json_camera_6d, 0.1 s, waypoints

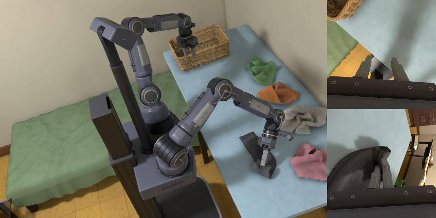R 459 249 1594, -23 97 -1, -46 -12 -88, 5. L 151 -305 1965, 22 70 68, 80 27 -54, 44. Base. Camera 2201, -22 -70 -68
{"right": {"position": [0.459, 0.249, 1.594], "rotation": [0.858, 0.201, -0.473, -0.457, -0.121, -0.881], "gripper": 0.005}, "left": {"position": [0.151, -0.305, 1.965], "rotation": [0.558, -0.660, 0.503, 0.801, 0.269, -0.536], "gripper": 0.044}, "base": [0.000, 0.000, 0.000]}

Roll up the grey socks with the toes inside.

{"right": {"position": [0.462, 0.250, 1.598], "rotation": [0.862, 0.196, -0.467, -0.440, -0.167, -0.882], "gripper": 0.004}, "left": {"position": [0.151, -0.305, 1.965], "rotation": [0.568, -0.658, 0.494, 0.795, 0.282, -0.538], "gripper": 0.044}, "base": [0.000, 0.000, 0.001]}
